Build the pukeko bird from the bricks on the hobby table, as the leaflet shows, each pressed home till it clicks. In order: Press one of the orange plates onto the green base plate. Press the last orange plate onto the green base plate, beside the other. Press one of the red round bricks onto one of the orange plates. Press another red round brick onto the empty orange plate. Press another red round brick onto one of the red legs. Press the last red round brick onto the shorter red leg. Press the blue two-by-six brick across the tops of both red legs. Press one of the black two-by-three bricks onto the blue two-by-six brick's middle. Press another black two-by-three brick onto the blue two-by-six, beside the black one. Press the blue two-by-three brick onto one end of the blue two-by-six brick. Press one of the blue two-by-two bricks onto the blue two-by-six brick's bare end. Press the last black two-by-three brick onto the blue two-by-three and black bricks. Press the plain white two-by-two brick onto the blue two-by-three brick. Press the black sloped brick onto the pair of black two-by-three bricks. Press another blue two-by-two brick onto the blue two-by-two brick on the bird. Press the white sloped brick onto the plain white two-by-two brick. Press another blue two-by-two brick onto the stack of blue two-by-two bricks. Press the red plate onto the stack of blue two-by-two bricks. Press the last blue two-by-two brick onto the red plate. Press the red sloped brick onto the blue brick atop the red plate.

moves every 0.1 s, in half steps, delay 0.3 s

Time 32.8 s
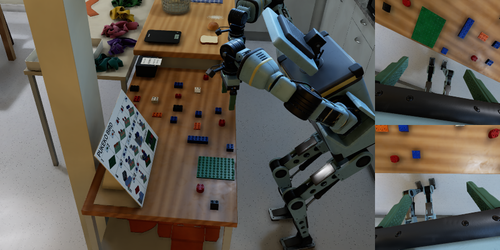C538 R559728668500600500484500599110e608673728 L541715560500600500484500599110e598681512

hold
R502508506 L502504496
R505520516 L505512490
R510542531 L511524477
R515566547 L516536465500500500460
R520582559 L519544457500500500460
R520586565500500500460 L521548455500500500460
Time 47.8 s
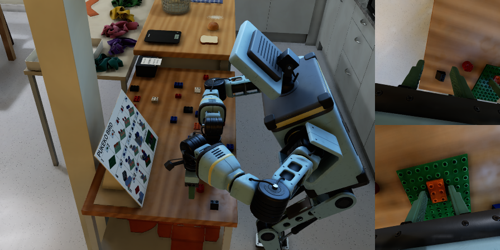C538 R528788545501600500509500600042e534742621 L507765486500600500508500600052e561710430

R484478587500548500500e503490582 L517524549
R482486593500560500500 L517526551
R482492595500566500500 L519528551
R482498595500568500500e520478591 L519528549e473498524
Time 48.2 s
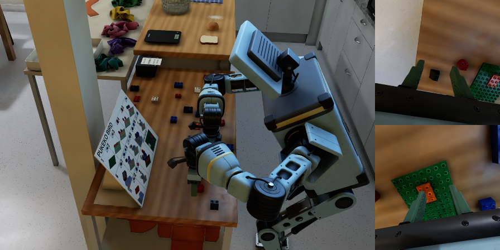C538 R526781557500600499529500596052e534739633 L510769494500600500508500600052e557710433

R482500595500568500500e524472589 L517528549e472494526
R480498595500568500500e530486584 L517532547
R482502595502568500500e535504580 L515534539
R482504595502568500500e539504576 L512532531
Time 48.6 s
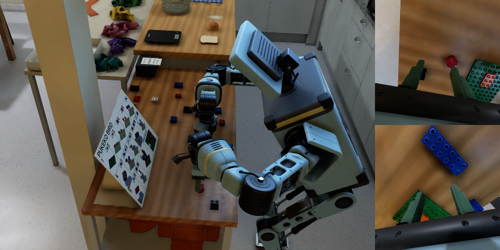C538 R522780575500600499567501574052e537737647 L513774503500600500508500600052e553710437

R482506595500568500500e543502573 L507526518
R482508595500566500500e544502567 L502520506
R484512587502556500500e542502557
R485516575502542500500
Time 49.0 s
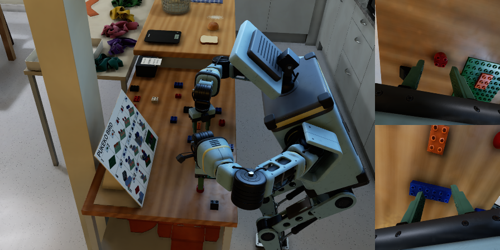C538 R518781596500600500595500532052e545736665 L516781511500600500508500600052e547710442

R491520545500524500500
R497520518
R500514504
hold
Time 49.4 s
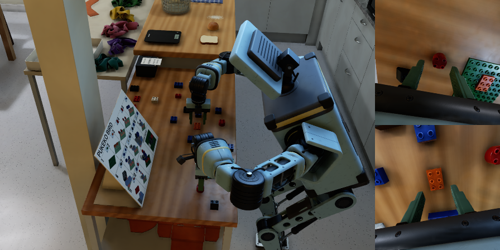C538 R515784614500600500600500493052e555737679 L516783512500600500508500600052e546712442

hold
hold
R500506504500502500500 L498522504
R503512510 L495540508
R503516510500502500500 L496542506
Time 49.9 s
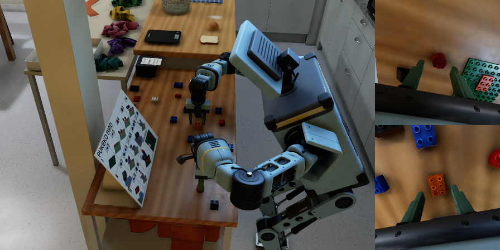C538 R515786614500600500600500493052e555738679 L516783512500600500508500600052e546711442

R500516504 L498532502
R500514500 L500518500
R500510500
R500506500
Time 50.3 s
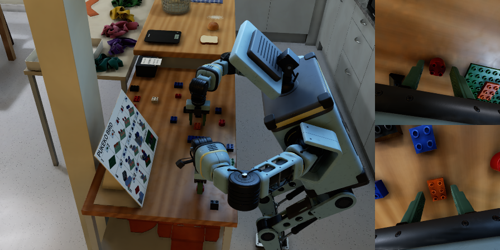C538 R515788616500600500600500492052e556739680 L516790513500600500508500600052e544714444

R500504500
hold
hold
R500500500500500500460 L500500500500500500460
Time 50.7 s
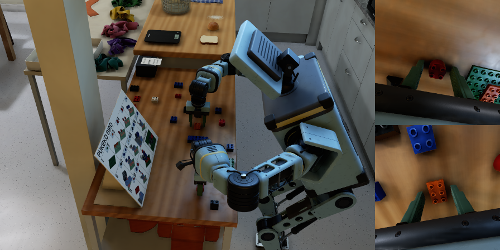C538 R515790616500600500600500492052e557740680 L516791513500600500508500600052e544716444

R500500500500500500460 L500500500500500500460
R500500500500500500460 L500500500500500500460
R500500500500500500466 L500500500500500500468
hold
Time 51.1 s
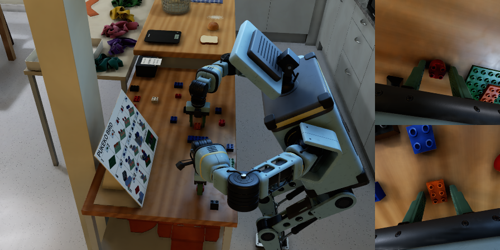C538 R515791616500600500600500492034e557740680 L516791513500600500508500600032e544716444

hold
R502484498 L500492500
R503470492500498500500 L500482498
R514464463500486500500 L501472486
R528468430500470500500 L500468470
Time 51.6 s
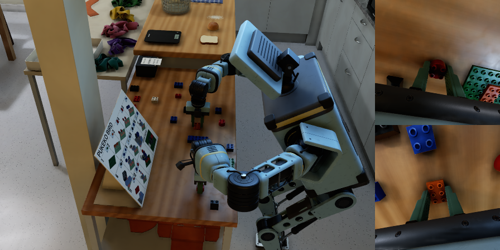C538 R515790616500600500600500492031e557740680 L516791513500600500508500600030e544715444

R538474407500452500500e454486445 L499472456
R540482399500438500500 L499476448e538492465
R542490399500434498500 L498480446
R542492399500432498500 L498480446
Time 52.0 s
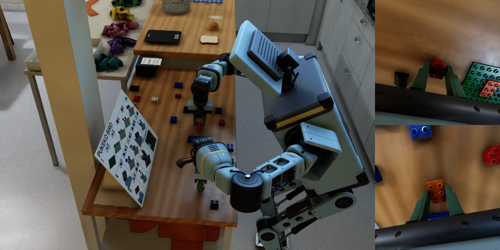C538 R519783606500600500600500507031e550737673 L516785508499600500508500600030e549714439

R542496399500430500500 L498484444
R541496397498430500500 L498484444
R541498397498432500500 L499486448
R540500399500432500500 L499488456
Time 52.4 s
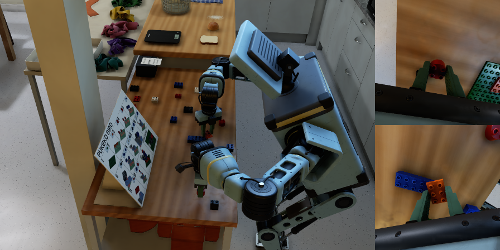C538 R528781584500600500584500554031e540737656 L515781497500600500508500600030e558714432

R540504399500432500500e479496399 L500492468
R542506399498434498500e486494401 L501494480
R538508409498444498500 L499498490
R533512422498456500500 Le500492502
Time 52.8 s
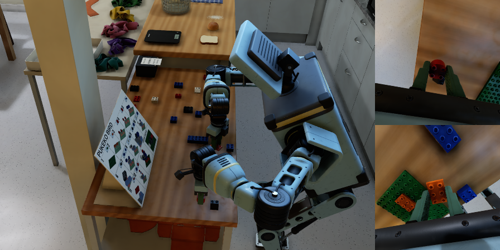C538 R536781565500600500552500585031e536737641 L515778487500600500508500600030e564716427

R519520451500476500500
R507524482500492500500 L500498502
R502516498
hold
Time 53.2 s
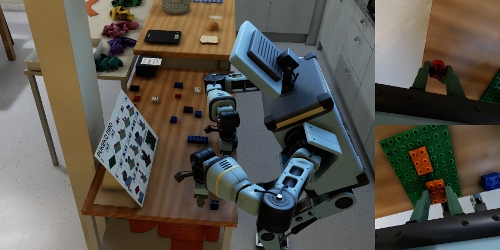C538 R545783544501600499510500600031e534737619 L515778484500600500508500600030e565715426

hold
hold
R498504502
R494510504
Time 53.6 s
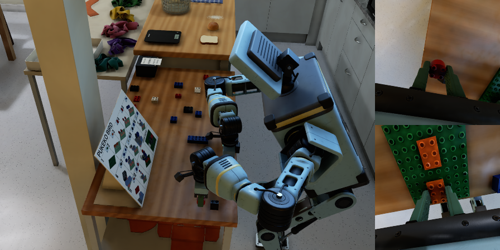C538 R545786543501600499508500600031e534738619 L515778484500600500508500600030e565715426

R494510504
R496508502
R496506500
R496506500
R498504500
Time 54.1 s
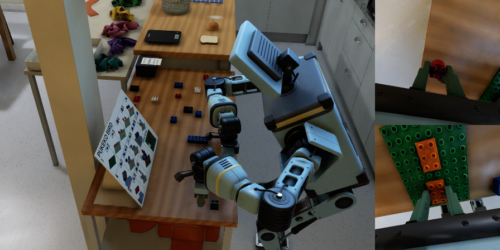C538 R544787543501600499508501600031e534739619 L515778485500600500508500600030e565715426

R500504500
hold
hold
R500516500
R500526500
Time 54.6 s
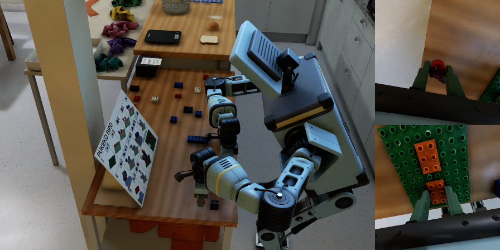C538 R544788543501600499509501600031e534739620 L515778485500600500508500600030e565715426

R500528500
hold
R500512500
R500502500
R500498500
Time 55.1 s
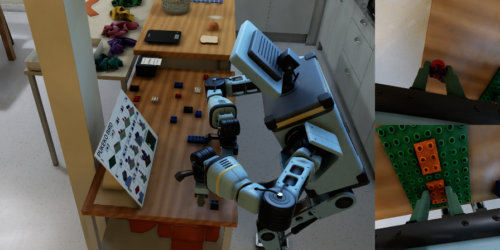C538 R544789543501600499509500600031e534740619 L515777485500600500508500600030e565715426

hold
hold
hold
R498498500500500502518
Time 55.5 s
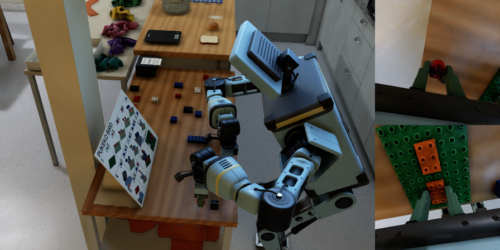C538 R544789543501600499508500600031e534740619 L515778484500600500508500600030e565715426

hold
R500506500500500500500
hold
hold
R500500500500500500484
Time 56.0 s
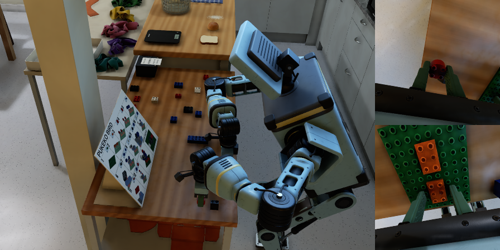C538 R544789543501600499509501600049e534740620 L515778485500600500508500600030e565715426

hold
hold
R500496500500500500514 L500500502
R500484500 L503498512
R500470506 L506498526
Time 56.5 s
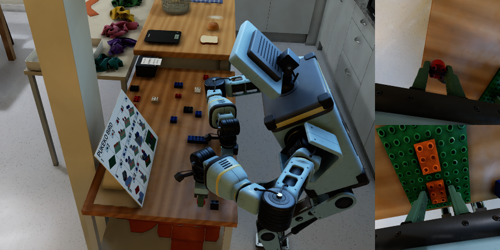C538 R544789543501600499508501600035e534740620 L515778484500600500508500600030e565715426

R498460536 L511498545
R495456571 L514496563
R492464595 L515496575
R491474605 L515496579e451476543
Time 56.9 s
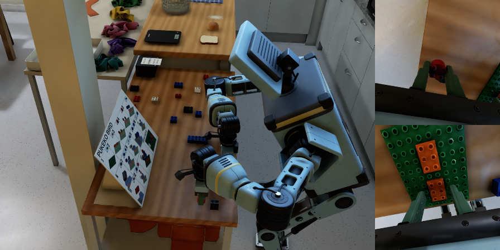C538 R544785544501600499508501600049e534739620 L516777487500600500508500600030e564714427

R491480609 L517498579e451474547
R491482609502500500503 L517498579
R491486609 L517498579
R491490611e545490607 L517500579
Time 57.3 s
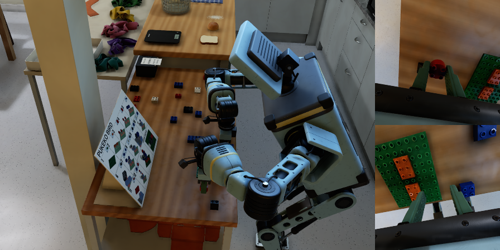C538 R542777565501600499508501600049e536735644 L519777504500600500508500600030e552709437

R491490611e555490609 L517502579
R491490609e563492602 L517504579
R491492611 L517506579
R493494611 L515510577
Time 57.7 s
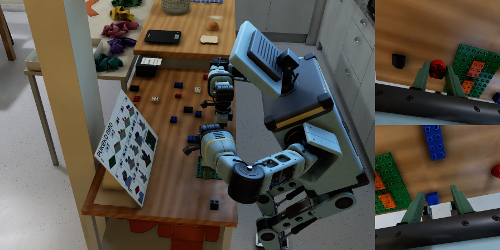C538 R540774589500600499508501600052e545734667 L523776521500600500508500600030e541706450

R493494609 L512520565
R491494609 L509528550e475504554
R491496609 L506528528
R491496611 L503522510
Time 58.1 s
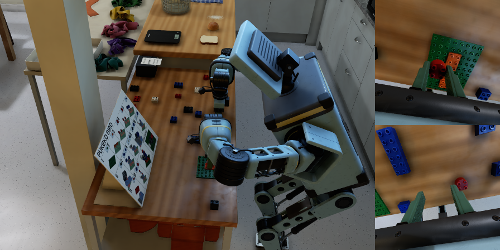C538 R539773612500600499508501600052e562733687 L526778538500600500508500600030e533706465

R491498611502500498500 L500514500
R491498611
R493500609
R493500611e574482525
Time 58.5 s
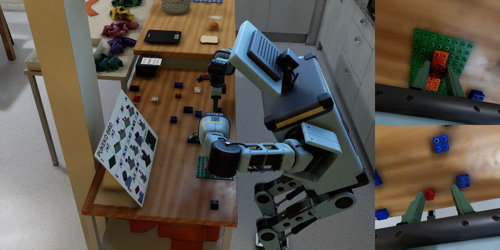C538 R537772636500600499508501600052e581732699 L527784544500600500508500600030e531707469

R491500609
R491500611
R491504611
R491504611
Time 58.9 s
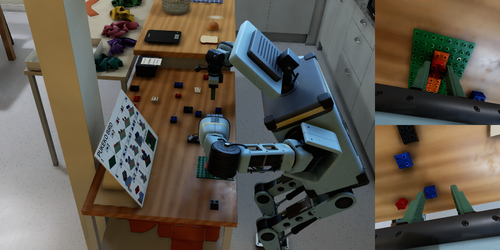C538 R535772656501600499508501600052e594730704 L527784543500600501508499600030e531707469

R493506609
R493506611
R493508609502500500500
R493510609
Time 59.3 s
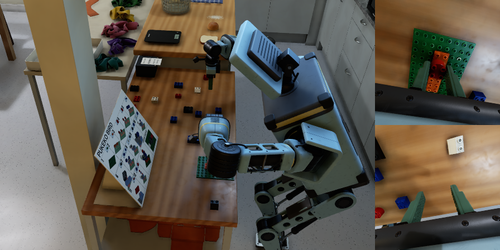C538 R533772683500600499508501600052e606728707 L527784543500600501508499600030e531707469

R491514609
R491518607
R492526597
R493532579
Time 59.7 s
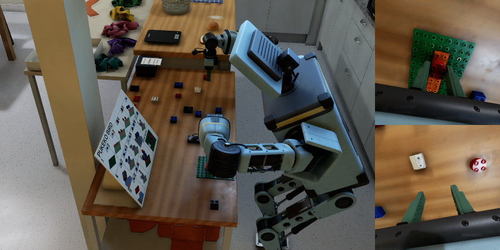C538 R532774704501600499508501600052e607728707 L527784543500600501508500600030e531707469

R495534546
R497530516
R498516502
hold
